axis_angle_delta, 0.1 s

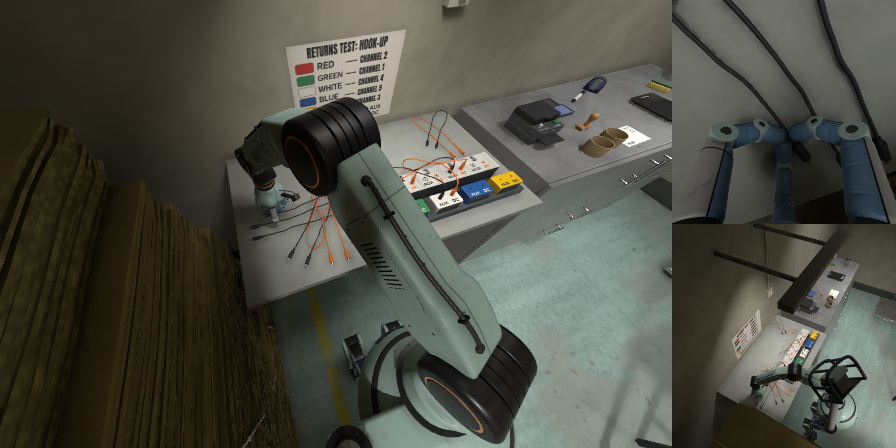R 532 246 859, 0 0 -100, -45 89 0, 5, tips 0 -7 132, 13 8 132, -9 5 132. Base. Camera 38 188 1503, 51 -16 -85, -31 -95 0

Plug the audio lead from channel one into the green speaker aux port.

position: 0.0 0.0 -0.2; rotation: -0.38 0.93 0.02 0.1; gripper: 0.4; thumb: 0.0 0.4 0.1; index: 0.0 0.0 0.0; middle: -0.1 0.1 0.0
base: 0.0 0.0 0.0
